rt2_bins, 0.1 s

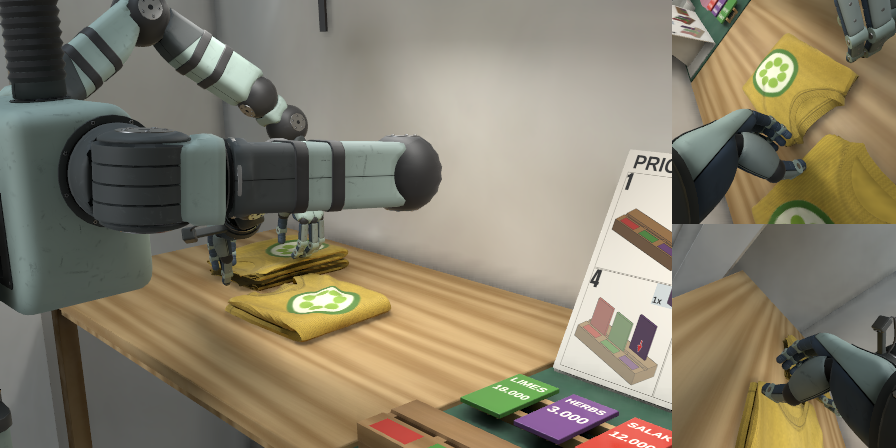R 351 129 78, 8 26 -96, 28 92 27, 32, tips 13 17 105, 17 62 105, 4 62 105, -11 62 102. L 511 173 78, -8 39 -92, -3 92 39, 32, tips 13 -17 104, 18 -62 105, 3 -61 105, -10 -62 102. Base. Camera -329 -1055 465, 59 77 -23, 79 -62 -5

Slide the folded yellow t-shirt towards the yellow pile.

0 128 127 129 127 128 127 152 128 128 128 128 128 128 128 128 128 128 128 128 128 128 128 127 129 128 152 128 128 128 128 128 128 128 128 128 128 128 128 128 128 128
